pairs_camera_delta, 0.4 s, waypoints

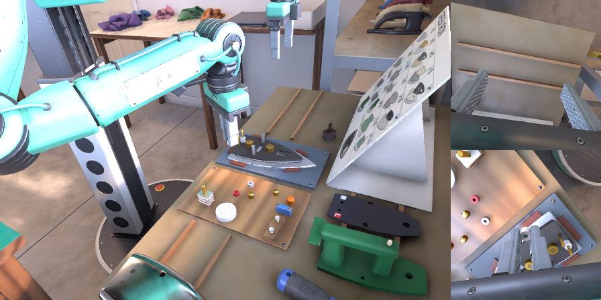R 11 -27 651, 11 81 58, -47 -48 74, 12. L 157 -281 818, 10 80 59, 48 -56 68, 91. Base. Camera 1254, -11 -81 -58

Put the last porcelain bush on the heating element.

R: position x=+19 y=-31 z=+57 rotation rx=+0.5 ry=-1.4 rz=-1.0 grip=-3 | L: position x=+0 y=+0 z=+0
